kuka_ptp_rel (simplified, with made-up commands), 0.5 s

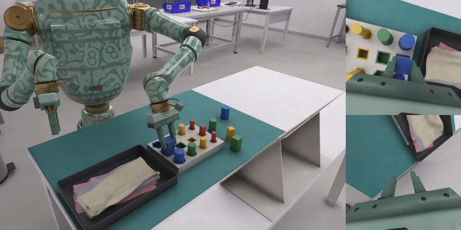R joints 41 17 -30 116 135 157 61, 496 -158 906, 34 0 -94, 94 0 34, 39. L joints 90 34 -106 90 83 -79 110, 579 203 825, 33 12 -94, 36 -93 1, 36. Torso joints 297. Base. Camera 1296 -50 1367, -82 30 -49, 34 94 1

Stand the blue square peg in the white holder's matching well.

L: PTP_REL {A1 -1.66, A2 -0.57, A3 -0.12, A4 -1.36, A5 -1.73, A6 1.40, A7 -0.34}
L: GRIP(25.5)
